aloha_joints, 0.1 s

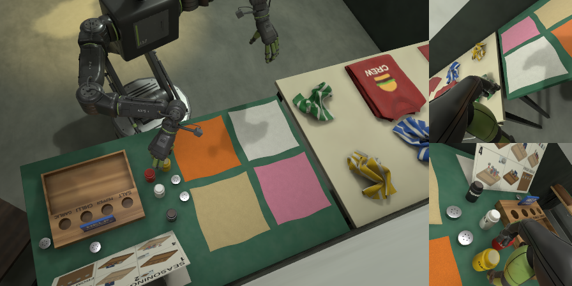R joints 94 32 -89 81 57 -107 107, 585 -252 86, 0 -1 -100, 43 -90 1, 52, tips 14 13 124, 23 80 125, 6 80 125, -10 40 66, -21 39 59. L joints 102 76 -70 118 83 -89 41, 430 330 206, 0 0 -100, -100 0 0, 96, tips 15 12 123, 21 -106 124, 4 -106 125, -13 -107 122, -28 -104 102. Torso joints 283. Base. Camera 1006 -482 1216, -29 34 -89, 59 80 11
[1.778, 1.319, -1.217, 2.057, 1.443, -1.557, 0.720, 1.00, 0.015, 0.012, 0.123, 0.021, -0.106, 0.124, 0.004, -0.106, 0.125, -0.013, -0.107, 0.122, -0.028, -0.104, 0.102, 1.644, 0.557, -1.557, 1.413, 0.999, -1.874, 1.867, 0.54, 0.014, 0.013, 0.124, 0.023, 0.080, 0.125, 0.006, 0.080, 0.125, -0.010, 0.040, 0.066, -0.021, 0.039, 0.059, 0.283, 0.000, 0.000, 0.000]

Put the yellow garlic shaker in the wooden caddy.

[1.778, 1.319, -1.217, 2.057, 1.443, -1.557, 0.720, 1.00, 0.015, 0.012, 0.123, 0.021, -0.106, 0.124, 0.004, -0.106, 0.125, -0.013, -0.107, 0.122, -0.028, -0.104, 0.102, 1.637, 0.557, -1.559, 1.414, 0.995, -1.869, 1.871, 0.54, 0.015, 0.013, 0.124, 0.023, 0.080, 0.125, 0.006, 0.080, 0.125, -0.010, 0.040, 0.066, -0.021, 0.039, 0.059, 0.283, 0.000, 0.000, 0.000]
